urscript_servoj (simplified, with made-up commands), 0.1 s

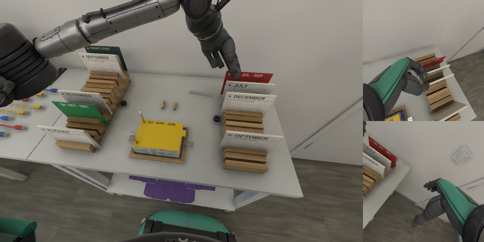R joints 116 105 -84 126 -93 76 -158, 404 -404 258, 1 1 -100, 100 0 1, 96, tips 15 -12 123, 21 106 124, 4 106 125, -13 107 122, -28 104 102. L joints 95 27 -78 95 79 -66 82, 518 -85 208, -30 -54 -79, -95 6 32, 17, tips 15 -31 125, 24 -63 126, 6 -63 125, -10 -40 66, -21 -39 60. Torso joints 223. Base. Head 8 45. Camera 143 11 464, 59 10 -80, 14 -99 -2
right: servoj([2.0220, 1.8370, -1.4593, 2.1992, -1.6215, 1.3259, -2.7660])
right: rq_move(0)
right: set_thumb([0.015, -0.012, 0.123])
right: set_index([0.021, 0.106, 0.124])
right: set_middle([0.004, 0.106, 0.125])
right: set_ring([-0.013, 0.107, 0.122])
right: set_little([-0.028, 0.104, 0.102])
left: servoj([1.6599, 0.4710, -1.3674, 1.6664, 1.3869, -1.1561, 1.4268])
left: rq_move(210)
left: set_thumb([0.015, -0.031, 0.125])
left: set_index([0.024, -0.063, 0.126])
left: set_middle([0.006, -0.063, 0.125])
left: set_ring([-0.010, -0.040, 0.066])
left: set_little([-0.021, -0.039, 0.060])
set_torso([0.223])
set_base([0.000, 0.000, 0.0000])
set_head([0.1387, 0.7848])

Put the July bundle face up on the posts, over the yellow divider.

right: servoj([2.0226, 1.8374, -1.4588, 2.1991, -1.6203, 1.3261, -2.7663])
left: servoj([1.7117, 0.3585, -1.4368, 1.6540, 1.1629, -1.1216, 1.5887])
left: set_thumb([0.015, -0.030, 0.125])
left: set_little([-0.021, -0.039, 0.059])
set_base([0.000, 0.000, 0.0001])
set_head([0.1398, 0.7842])
